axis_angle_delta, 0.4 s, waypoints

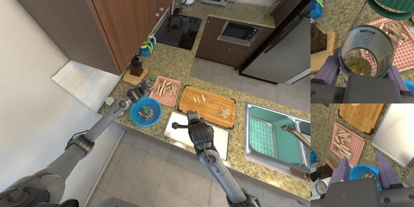R 466 -120 1257, 62 0 -79, -71 -43 -56, 50. L 676 192 1156, 83 -15 -54, -39 -85 -35, 70. Base. Head 15 63. Camera 221 16 1814, 44 12 -89, 26 -97 0

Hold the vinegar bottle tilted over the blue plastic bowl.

right position: 2.4 2.7 2.0; rotation: 0.63 -0.13 -0.76 17.9
left position: -0.6 -9.5 0.0; rotation: 0.34 -0.24 -0.91 25.3; gripper: 6.7
base: 0.0 -0.1 0.0
